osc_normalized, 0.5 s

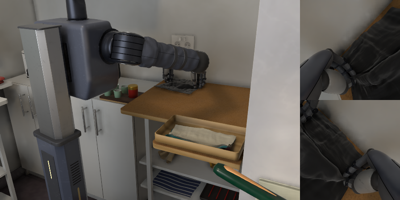R 728 -129 876, 2 0 -100, 95 32 2, 0, tips 14 39 125, 22 52 126, 4 52 126, -12 47 122, -28 49 109. L 730 60 874, 2 0 -100, -100 9 -2, 0, tips 16 -43 123, 21 -57 125, 4 -54 125, -12 -51 121, -27 -52 109. Base. Camera -648 -871 1421, 73 57 -37, 61 -79 -3

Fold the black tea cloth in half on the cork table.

[0.003, 0.002, 0.058, 0.000, 0.000, 0.007, 1.00, 0.000, 0.000, 0.000, 0.000, 0.000, 0.000, 0.000, 0.000, 0.000, 0.000, 0.000, 0.000, 0.000, 0.000, 0.000, -0.012, 0.005, 0.067, 0.000, 0.000, 0.000, 1.00, 0.002, -0.019, -0.007, -0.001, 0.011, -0.006, 0.000, 0.000, 0.000, 0.000, 0.000, 0.000, 0.000, 0.000, 0.000, 0.000, 0.000, 0.000]
